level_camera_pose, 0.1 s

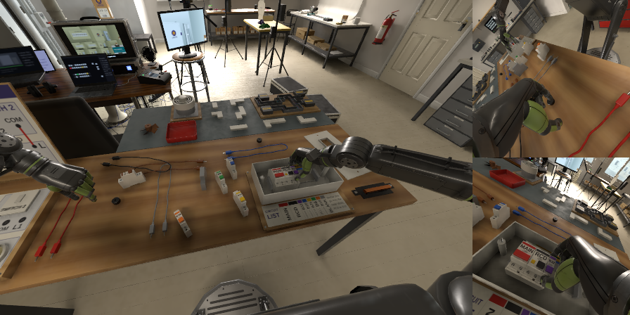R 212 485 392, -24 97 -5, -23 -1 97, 26, tips 16 18 124, 15 72 125, 6 45 62, -11 42 56, -22 42 51. L -493 485 282, -1 100 0, -100 -1 9, 28, tips 15 -17 124, 15 -77 125, 6 -44 74, -10 -40 66, -21 -39 60. Camera 562, 0 72 69, 100 0 0
R553621348476597495477499597026t500500500i500500500m500500500r500500500l500500500 L377621321499600500400499509028t500500500i500500500m500500500r500500500l500500500

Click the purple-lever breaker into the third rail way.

R552622347476597495479500598010t502524495i503478494m500499501l501499501 L377621321499600500400499509029
